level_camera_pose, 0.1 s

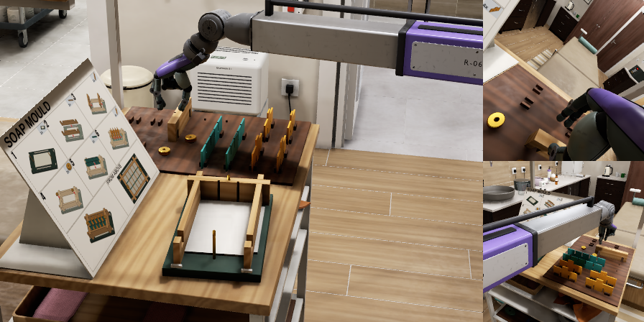R -162 755 1786, 1 100 0, -97 1 26, 35, tips 15 23 122, 24 72 123, 6 73 123, -9 31 78, -18 32 70. Base. Camera 851, 0 45 89, 100 -1 0
R460689696501600500403501526035t500500500i500500500m500500500r500500500l500500500 B500500500

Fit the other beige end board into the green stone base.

R458691701499600500402499519035i500500499m499500500
